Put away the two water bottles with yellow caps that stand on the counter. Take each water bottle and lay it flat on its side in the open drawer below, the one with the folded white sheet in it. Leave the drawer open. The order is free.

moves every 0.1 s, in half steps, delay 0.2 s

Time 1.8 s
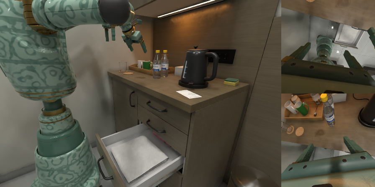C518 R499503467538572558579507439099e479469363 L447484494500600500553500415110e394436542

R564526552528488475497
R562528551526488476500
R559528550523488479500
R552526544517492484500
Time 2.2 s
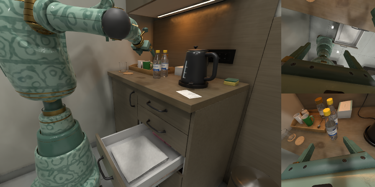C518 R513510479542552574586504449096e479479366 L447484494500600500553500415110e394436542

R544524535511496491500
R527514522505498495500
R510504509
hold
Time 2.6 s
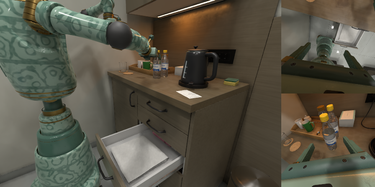C518 R524516488542541581589500454096e479487374 L447484494500600500553500415110e394436542

R501498498
hold
R500500500
R504510509
R509526519500500500495
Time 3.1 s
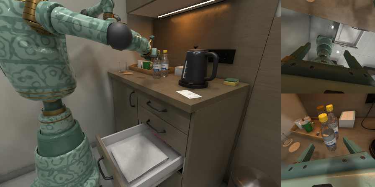C518 R525516488542540582589500454096e479487375 L447484494500600500553500415110e394436542

R514540531
R520548539502500501494
R523550544
R524548546500500500496
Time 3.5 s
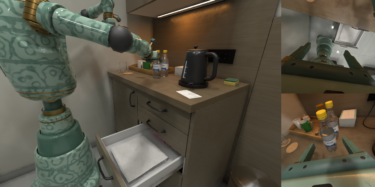C518 R526521491542540582589500454091e479490380 L447484494500600500553500415110e394436542

R524542546
R523534544
R518526538500502500500
R514518531
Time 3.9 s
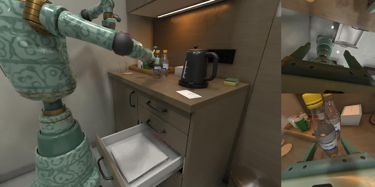C518 R531531501541540582589500455081e479493394 L447484494500600500553500415110e394436542

R509512519
R504502507500500500497
hold
R499498498500500500493
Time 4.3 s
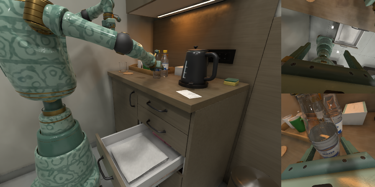C518 R535537509542540582589500455081e478492404 L447484494500600500553500415110e394436542

hold
R498500499500500500493
hold
R500498500500500500493
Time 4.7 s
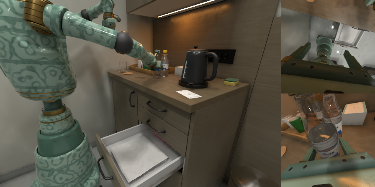C518 R535537509542540582589500455071e478492405 L447484494500600500553500415110e394436542

hold
hold
R500500500500500500493
hold
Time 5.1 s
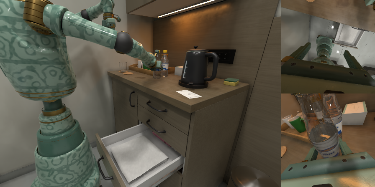C518 R535537509542540582589500455061e478492405 L447484494500600500553500415110e394436542

R498486499500500500493
R497468497
R496450493
R492446485
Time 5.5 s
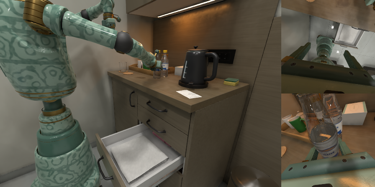C518 R535537509542540582589500454058e479491404 L447484494500600500553500415110e394436542

R490460485
R494480492
hold
hold
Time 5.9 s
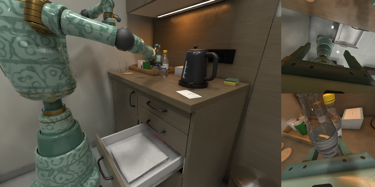C518 R534528507542540582589500454058e480488399 L447484494500600500553500415110e394436542

R498496499501500498500
hold
R493498494
R476500476499500502500
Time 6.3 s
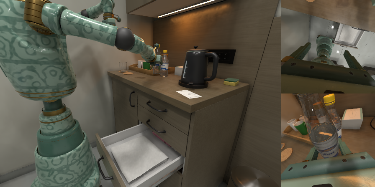C518 R534527507542540582589500454058e480488398 L447484494500600500553500415110e394436542

R455502452496502505500
R440502433493506510500
R428502423487508517500
R425506420483510522500
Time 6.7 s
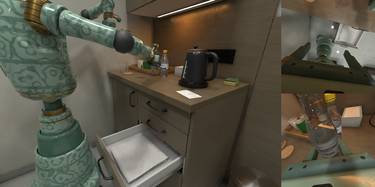C518 R529528502542542581589501454058e480491391 L448484494500600500553500415110e394436542

R425508420480512526500
R425508418480514527500
R424508418478514527500
R422512417478514527500
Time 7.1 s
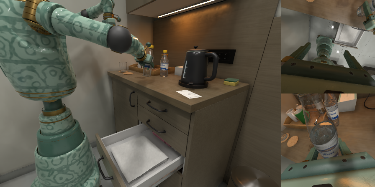C518 R514529484541557571584509446058e479489374 L447484494500600500553500415110e394436542

R424514418478514527500
R424518418479514529500
R425526418479514529500
R428536417477514529500
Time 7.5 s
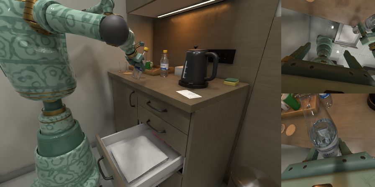C518 R498532466535575557574515435058e477484363 L447484494500600500553500415110e394436542

R431546420478514527500
R438558424478514527500
R443570430477514529500
R454578437479516529500
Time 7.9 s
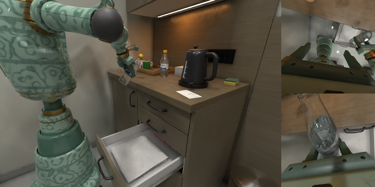C518 R482539449523588541563519424058e473482355 L447484494500600500553500415110e394436542

R462586443479516529500
R472592452478514527500
R478596460478514527500
R486596469480514527500e506532531
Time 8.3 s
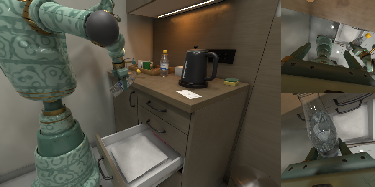C518 R472557435506597524550518415058e471485351 L447484494500600500553500415110e394436542

R493598475480514527500
R497598480480514526500
R501598484480514526500
R502596486480514526500
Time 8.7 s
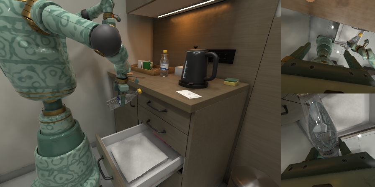C518 R469579428487599508537513408058e472493358 L447484494500600500553500415110e394436542

R502596486481514524500
R504592487484512518500
R507584490488508511500
R507568491495506505500
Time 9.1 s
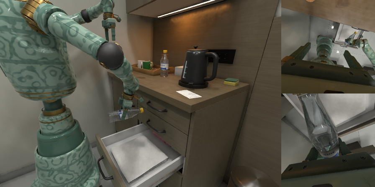C518 R469602424467594496525504403058e471505371 L447484494500600500553500415110e394436542

R506550493498502501500
R505526495
hold
hold
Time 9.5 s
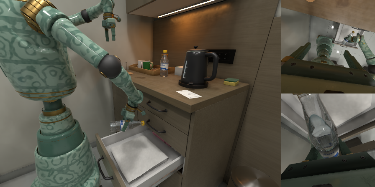C518 R470618422461592492521500402058e467515382 L447484494500600500553500415110e394436542

hold
hold
hold
R500494500
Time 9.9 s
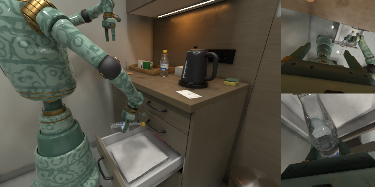C518 R470619422461592492521500402058e466516383 L447484494500600500553500415110e394436542

hold
hold
hold
R498502499 L498504499
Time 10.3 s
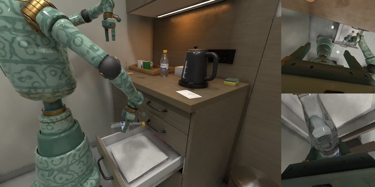C518 R470618422461592492521500402058e467516383 L447484494500600500553500415110e394436542

R498514499e504512499 L500516500e500506500
R498528499e511526499 L500532500e500518500
R501542498e512536501 L500544500e503530503
R501548498e509540505 L501548502e505536505
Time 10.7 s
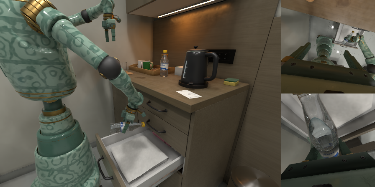C518 R470620422461592492521500402058e467517383 L447486494500600500553500416110e394437542

R500544500500500500500e509540505 L499546502e506536508
R500534500e511536497 L498536499e505534505
R500534500e511536497 L498536499499500502500e507534506
R500534500e511534497 L498536499e507534506
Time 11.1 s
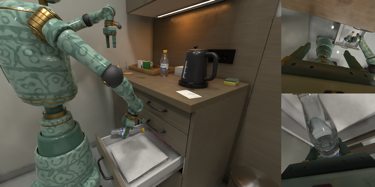C518 R470631422461592492521500402058e468526384 L448497495500600500553500415110e395444544

R500532500e514532496 L498534499500500500500e507532506
R500532500e514534496 L498534499e506534508
R500534500e513536498 L496536499e506534508
R500534500e513534498 L499536498e506534508
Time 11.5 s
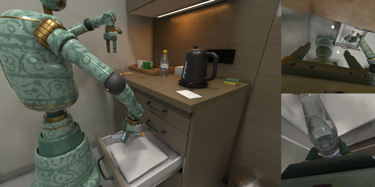C518 R470639422461592492521500402058e471533383 L448505494499600500554500416110e396451545

R500526500e516530494 L499530498e507530506
R501512502e518520488 L496516499e501520504
Re510508494 L494502498501500498500
hold
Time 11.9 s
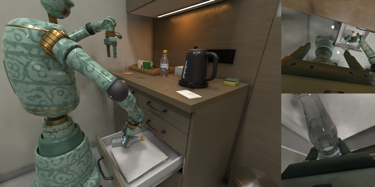C518 R470647422461592492521500402058e474541382 L448513494500600500553500415110e398459547

hold
hold
hold
R500500500 L500500500
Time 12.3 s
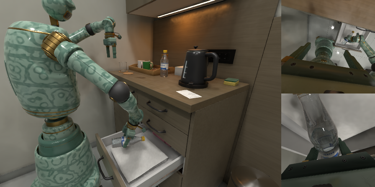C518 R470647422461592492521500402058e475542382 L447513494501600500553500415110e397459547

R500504500
R500508500
R500508500
R500508500
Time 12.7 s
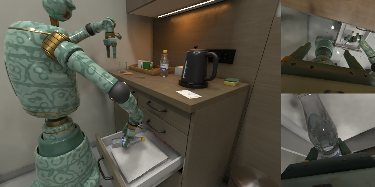C518 R470648422461592492521500402058e475542382 L447513494500600500553500415110e398459547

R500508500
R500508500
R500508500
R500510500
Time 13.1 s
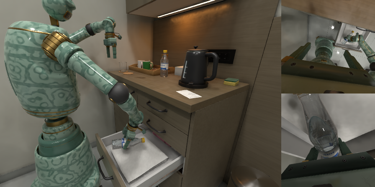C518 R470650422461592492521500402058e474544383 L447513494500600500553500415110e398459547

R500508500
R500496500
hold
hold
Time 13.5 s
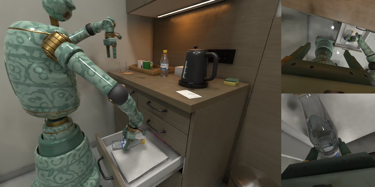C518 R470652422461592492521500402058e473545385 L447513494500600500553500415110e398459547

hold
hold
hold
R500500500500500500527
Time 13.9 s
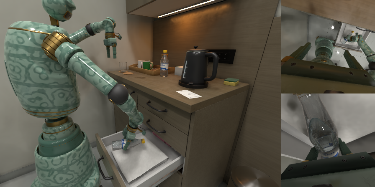C518 R470652422461592492521500402058e473545385 L447513494500600500553500415110e398459547

hold
hold
hold
R500496500
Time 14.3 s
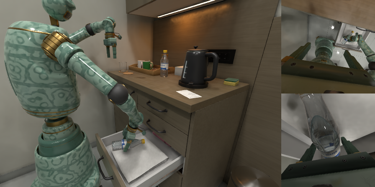C518 R470652422461592492521500402085e473545385 L447513494500600500553500415110e398459547

R498474499
R498444499
R498420506
R496406513500500500500
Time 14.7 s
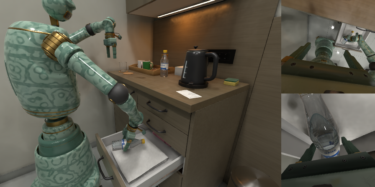C518 R470650422461592492521500402085e474544383 L447513494500600500553500415110e398459547

R495406534503498497500
R491412554504496493500
R492418564508494486500
R493420569514490479503
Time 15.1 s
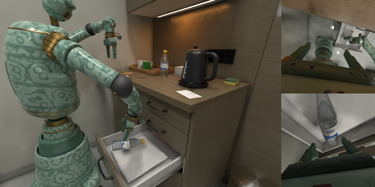C518 R470631426463593493522501402085e479533376 L447513494500600500553500415110e398459547

R498416566519488476500
R504410559520488474500
R510406546520488474500
R516402538520488473504
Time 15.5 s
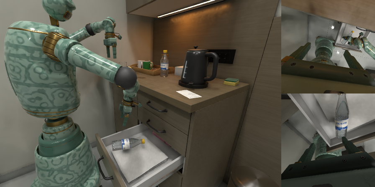C518 R468615439475597499527506404088e483525377 L447513494500600500553500415110e398459547

R524400526518488472500
R529398515518486472500
R534398505520486473500
R537398502520488473503
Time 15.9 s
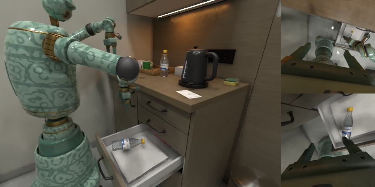C518 R472592449498599514539514409092e486515374 L447513494500600500553500415110e398459547

R541398503518488472500
R543398508518488472500
R549402516518486472500
R554406524518486472500
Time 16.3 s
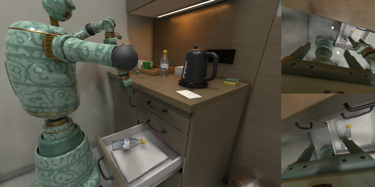C518 R479572450514595528550517415095e484504364 L447513494500600500553500415110e398459547

R560410532520488473500
R564414539520488473500
R565422548521488471500
R567430557521488471500
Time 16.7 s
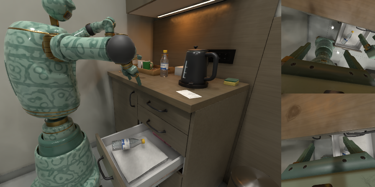C518 R492548456531584545563517424095e482498359 L447513494500600500553500415110e398459547

R571438564521488471500
R571448570520488473500
R572456575520488473500
R574464577521488471500
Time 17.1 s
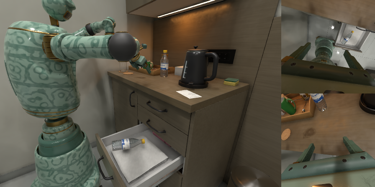C518 R508532468543568560573513433095e484497362 L447513494500600500553500415110e398459547

R571472579521488471500
R569476580520488473500
R565478577519490478500e514516562
R561482569513494483500
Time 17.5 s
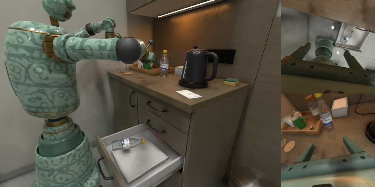C518 R524524485548548573581506442095e488500373 L447513494500600500553500415110e398459547

R550486558507498490500
R539492546505498495500
R523494527
R508498509
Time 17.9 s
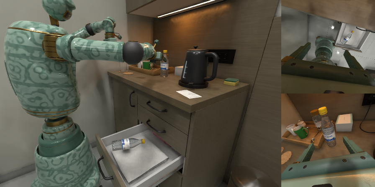C518 R537520500549535580585500447095e490502387 L447513494500600500553500415110e398459547

hold
hold
hold
hold
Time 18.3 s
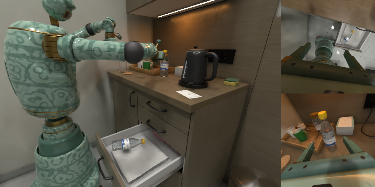C518 R540519504549533581585500448095e491501391 L447513494500600500553500415110e398459547

hold
R498502499
hold
hold
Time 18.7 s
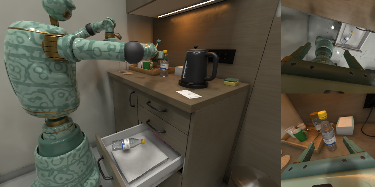C518 R540520504549533580585500448095e491501391 L447513494500600500553500415110e398459547

hold
R510516517
R521536535500500500492
R528548549
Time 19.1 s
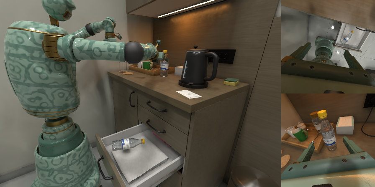C518 R541520504549533580585500448095e491502391 L447513494500600500553500415110e398459547

R532550557
R534544557500502500495
R531538552
R525530544500500500496
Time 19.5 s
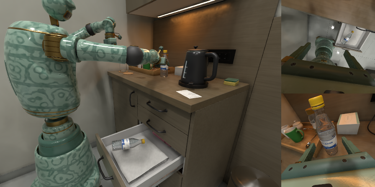C518 R547531515549534580585500448082e490506403 L447513494500600500553500415110e398459547

R520520533
R514506516
hold
hold
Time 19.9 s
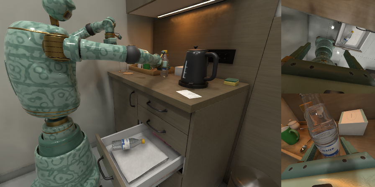C518 R552537524549534581586500448078e487505419 L447513494500600500553500415110e398459547

R498498499500502500493
hold
R500498500500500500493
R500498500
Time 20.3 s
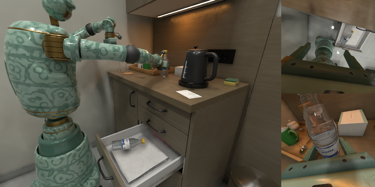C518 R552537524550534580585500447071e486505420 L447513494500600500553500415110e398459547

R498498499501500498493
hold
hold
hold
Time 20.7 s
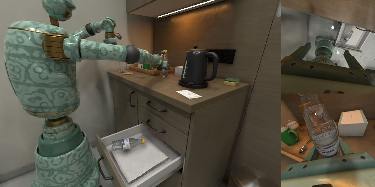C518 R552537524550533580585500447062e486505421 L447513494500600500553500415110e398459547

R498496499500500500493
R499480498500500500504
R497460497
R493446490
R486448484
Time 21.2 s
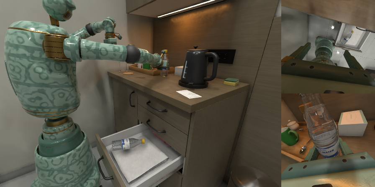C518 R553535524550534580585500447062e486504420 L448513494500600500553500415110e398459547

R491464487
Re504484495
R498496499
hold
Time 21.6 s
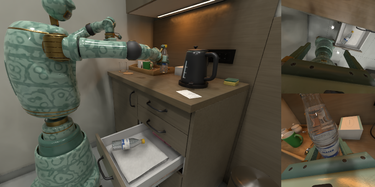C518 R551527522550534580585500447062e488500415 L447513494500600500553500415110e398459547

hold
hold
hold
hold
